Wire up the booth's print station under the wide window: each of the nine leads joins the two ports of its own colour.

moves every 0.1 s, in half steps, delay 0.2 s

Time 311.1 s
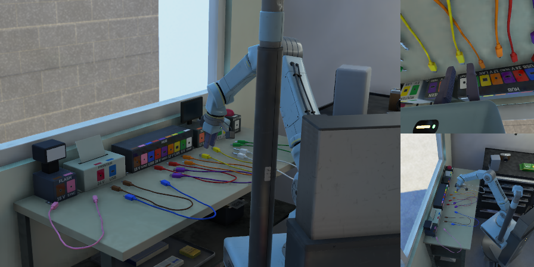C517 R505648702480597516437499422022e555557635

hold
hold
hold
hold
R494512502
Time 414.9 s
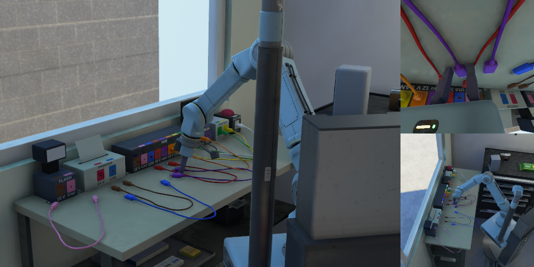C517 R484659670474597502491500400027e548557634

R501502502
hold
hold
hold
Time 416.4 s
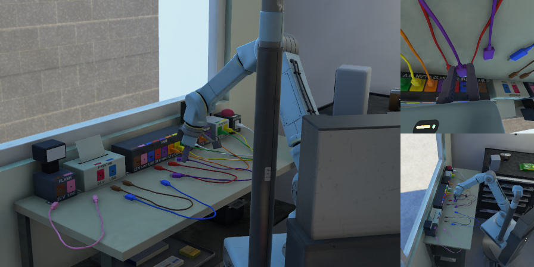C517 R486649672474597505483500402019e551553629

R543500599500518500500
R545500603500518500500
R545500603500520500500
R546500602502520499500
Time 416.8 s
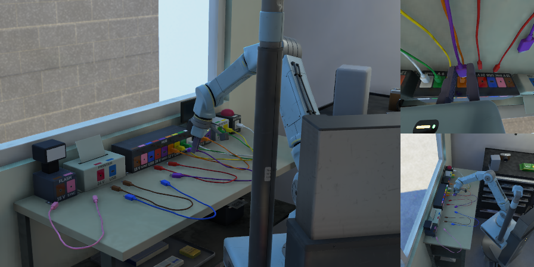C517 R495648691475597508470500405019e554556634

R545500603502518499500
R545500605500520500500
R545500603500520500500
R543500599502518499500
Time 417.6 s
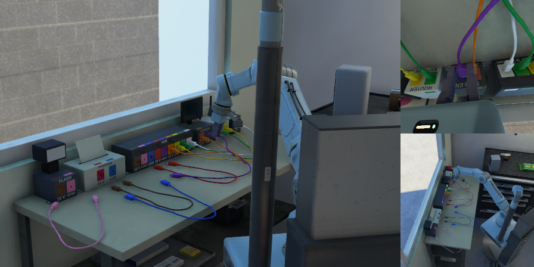C517 R513648734479597514444500417019e556578654

R498518505
R494510502502502499500
R494504502
hold
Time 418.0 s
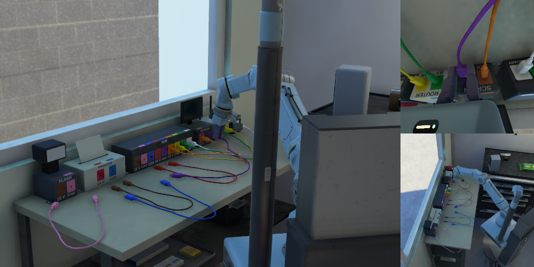C517 R513651737479597515440500420019e555584657

hold
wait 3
R499500503
R495500504501500502500
R491502506
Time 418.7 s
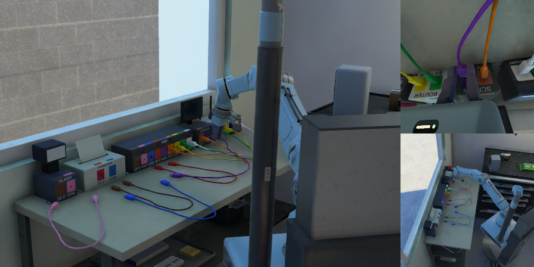C517 R513651738480597516440501420019e555584657

R492500507
R492500507
R491500506
R488502507
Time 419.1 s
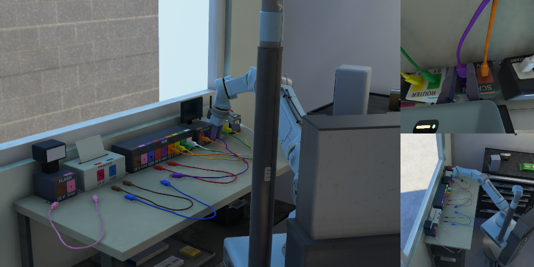C517 R511651739479596516440500420019e554586657

R486502508
R483502507
R482502509
R478502511
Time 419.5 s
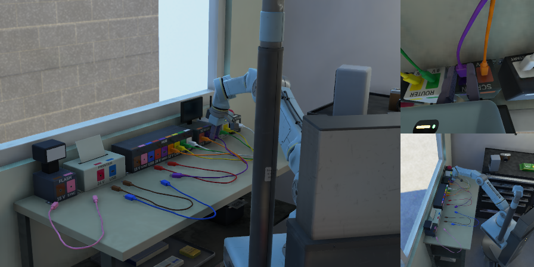C517 R510651739480597516439500420019e553588658

R478502509
R477502507
hold
R477502507
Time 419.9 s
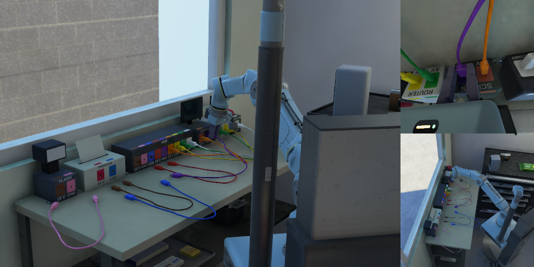C517 R510651740480597515439500421019e551589659

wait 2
R489500504
R500500500
R502500499
hold
R500500500501498502500
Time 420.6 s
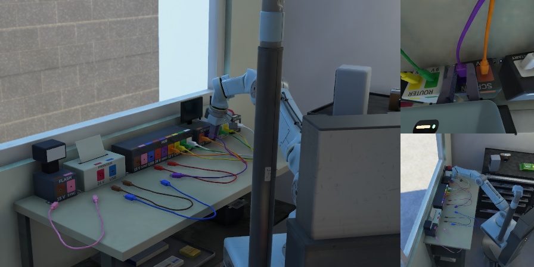C517 R510651740480597516440500420019e552588658

hold
hold
hold
R502498499
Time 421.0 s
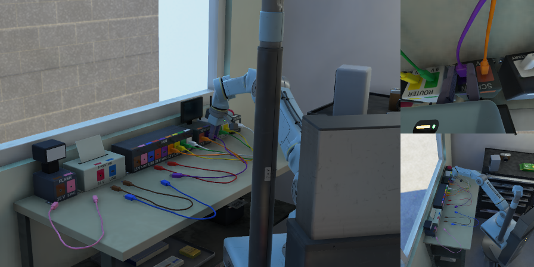C517 R510651740479596516440500420019e552588658

R500500500500498500510
R499500498500500500505
R497500499500500500500
hold
hold
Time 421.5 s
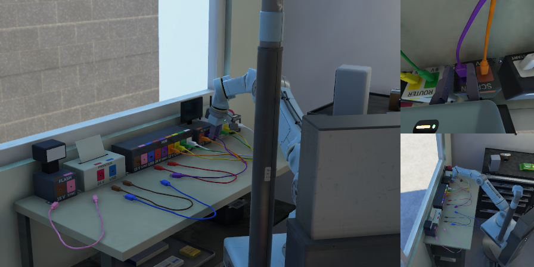C517 R510651740479596516440500420026e552588658

hold
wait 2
R502480499
R501464497
R497468486500498500500
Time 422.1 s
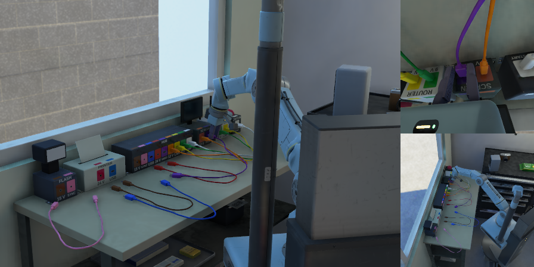C517 R509651740478596516440500420024e552588658

R487486473500496500495
R471494447500492500500
R455498423500486500500
R445500410500484500500
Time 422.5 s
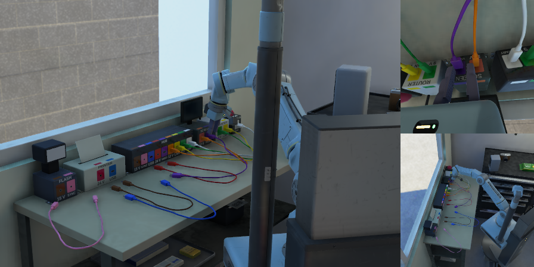C517 R508646736478596516442500419019e553583656

R444502406499484498500
R441502403497482499500
R441500403498482501500
R441500405500482500500
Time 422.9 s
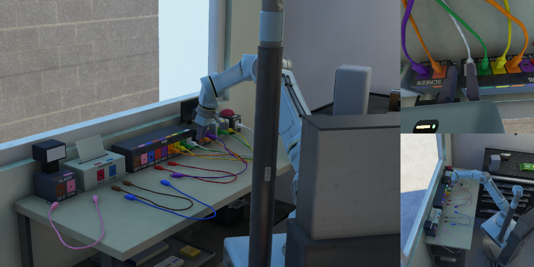C517 R496646715477596513452500412019e551570647

R441502405500482500500
R447506413500484500500e485478474
R456510425500488500500
R467510449498492501500
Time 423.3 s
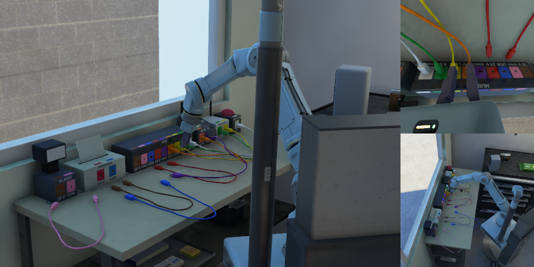C517 R483646694475596510464500407019e547562638

R479510469497496499500
R492506486
R499502496500498500500
R501500502
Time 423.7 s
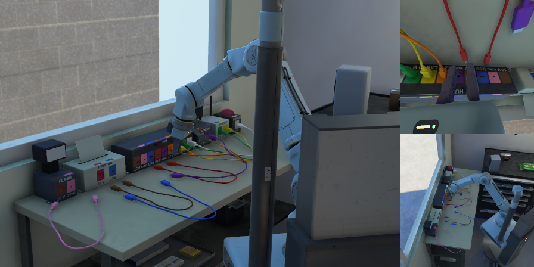C517 R477649684475597508469500405019e544560634

hold
hold
hold
R493512503
R485526506500502500500
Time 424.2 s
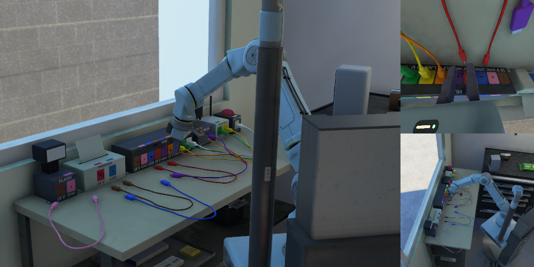C517 R477649684475597508470500405019e544560634

R485540506
R492544501
R498536501
R500520500
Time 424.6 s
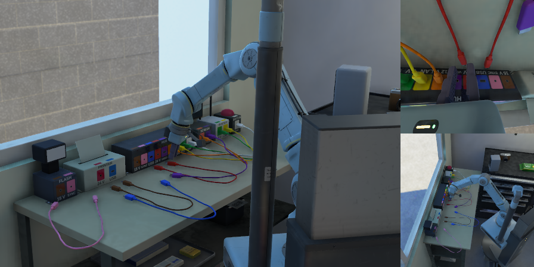C517 R475654685475597508469500405019e541563636

R500510500
R500504500
hold
hold
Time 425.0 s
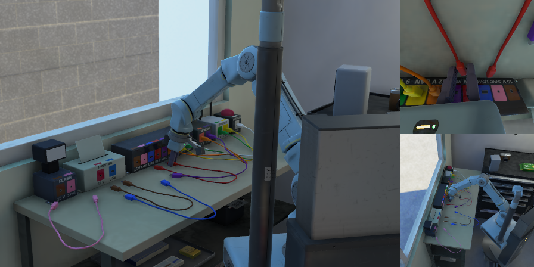C517 R475659685475597508469500405019e540565638

R501500502500500500490
R501500504500500500481
hold
hold
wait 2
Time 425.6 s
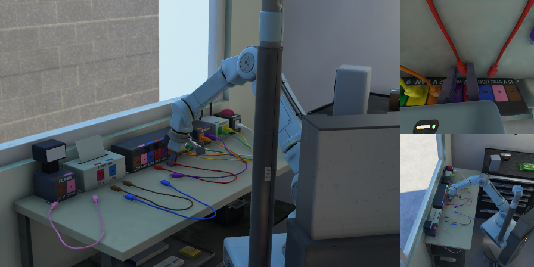C517 R475659686475597508469500405019e540565638

hold
hold
hold
R502486499500502500500
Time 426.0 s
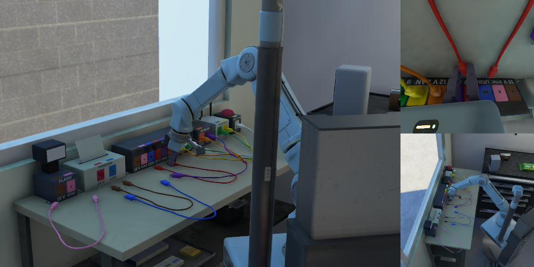C517 R475659686475597508469500405011e540565638

R506470498500506500500
R506456498500512500500
R500454496500518500500
R488468492500526500500
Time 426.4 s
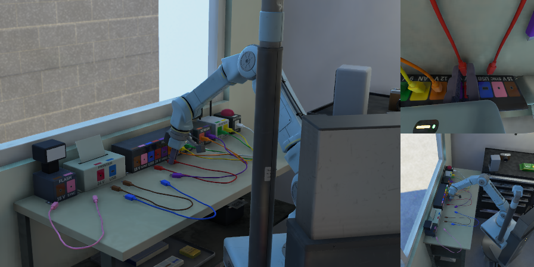C517 R475656685475597508467500406011e541564637

R477486492500532500500
R474502493500530500500
R477508496500526500500
R483512500500518500500
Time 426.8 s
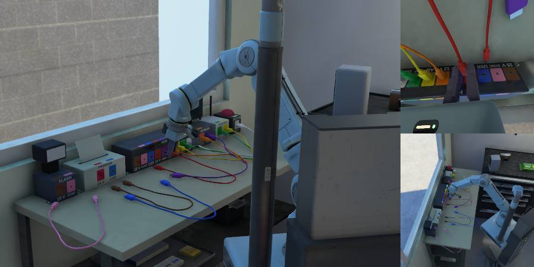C517 R473649684477597513450500413011e538560631

R491514504502510499500
R495510504
R495504504
hold
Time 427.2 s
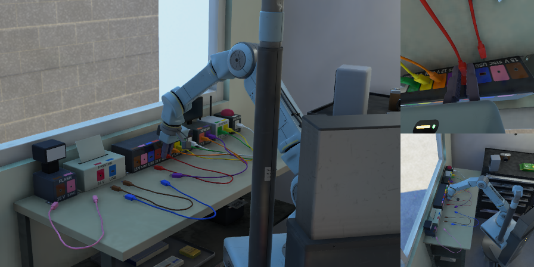C517 R469651684479596516438500421011e532561629

hold
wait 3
R498500501
R495500504
R493500505
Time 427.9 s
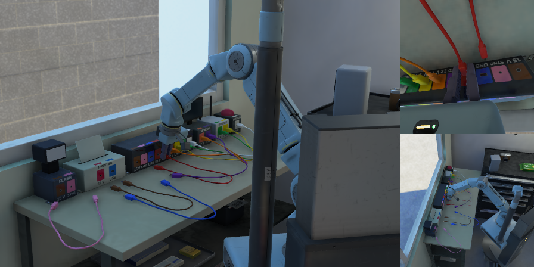C517 R469652684479596517438500421011e532562630

R491500506
R491500506
R494500507
R492500507
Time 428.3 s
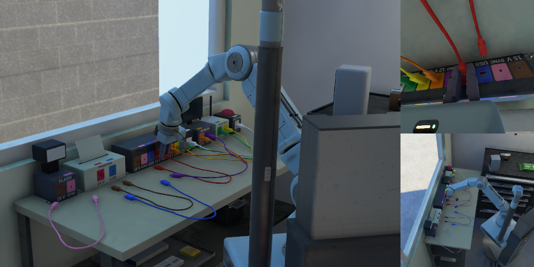C517 R467652685479596517438500421011e531563630

R490500508
R488500507
R485500510501500502500
R483500511
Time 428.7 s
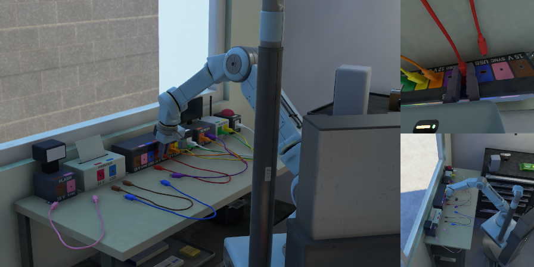C517 R467652686480597516438500422011e530564631

R482500514
R480500514
hold
hold
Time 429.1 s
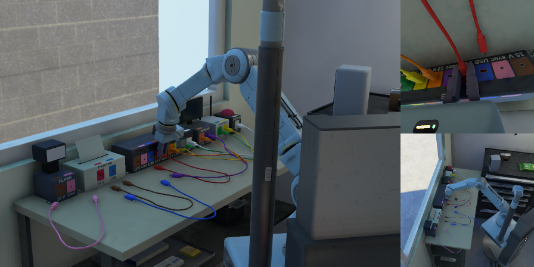C517 R466652687481597515437500422011e529565631

R493500505
R500500500
R502500499
hold
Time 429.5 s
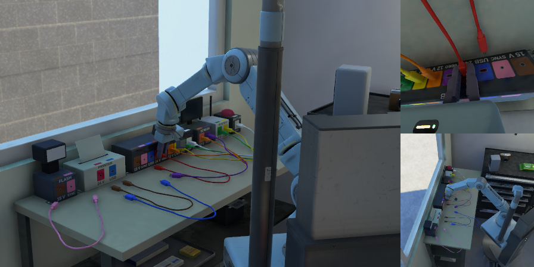C517 R465652687480597516438500422011e529565631

hold
R499500498500500500510
R499500498500500500505
R499500498
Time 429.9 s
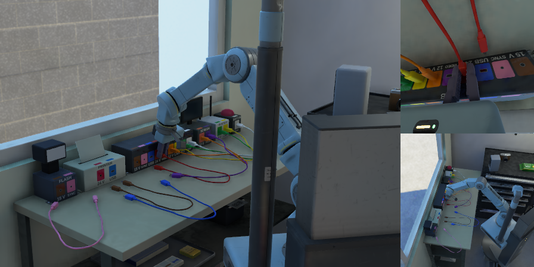C517 R465652687479596516438500422011e530564631

hold
hold
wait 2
R502480499
R503464497
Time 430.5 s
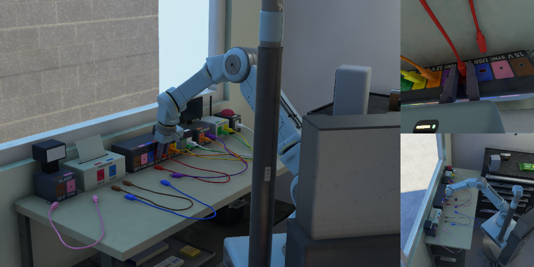C517 R465652687479596516438500422016e530564631

R507468491500498500500
R509486486500492500511
R518494469500484500500
R528496450500476500500
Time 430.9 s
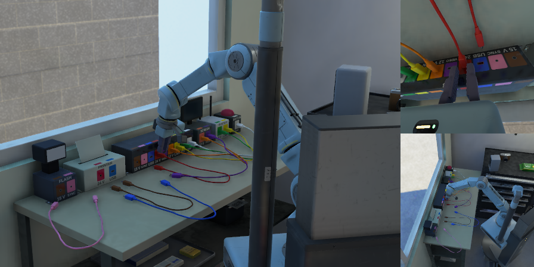C517 R466646685479596516439500421016e531561629

R533498442500470500500
R535500437500468500500
R536502434499466498500
R535504435499466498500
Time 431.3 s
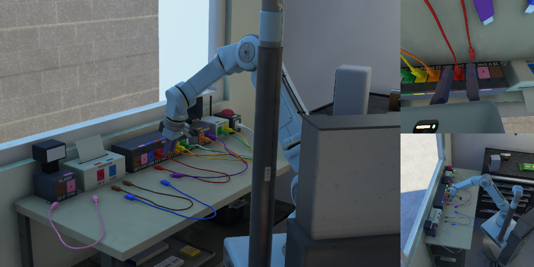C517 R473646675476596512455500411027e538555626

R532508440498470501500
R529510448498476501500
R521510462500484500500
R512508476500492500500
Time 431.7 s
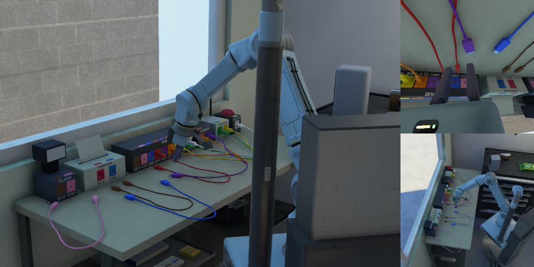C517 R480647661474596506477500403027e546549622

R506504489
hold
hold
hold
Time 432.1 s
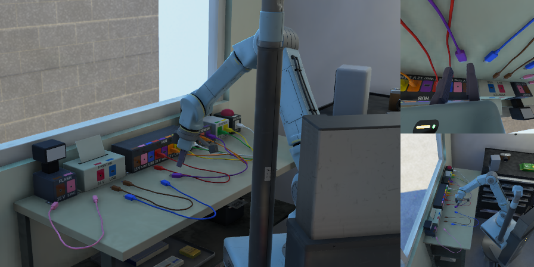C517 R483648656474597505483500402027e549548621

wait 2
R494514502500500500497
R488528503
R486540503
R490542502
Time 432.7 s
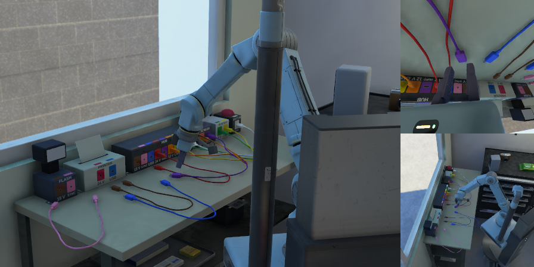C517 R482651657474597505483500402024e548548621

R496534501
R500520500
R500508500
hold
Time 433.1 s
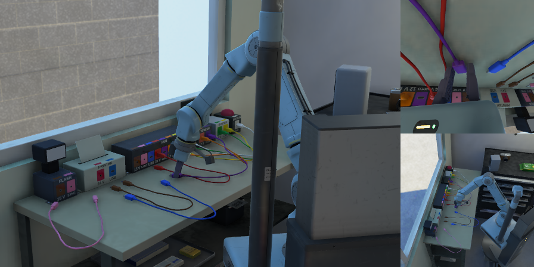C517 R480658657474597504483500402024e544552625

R500500500
hold
R500500500499500498476
R501500502
R501500504
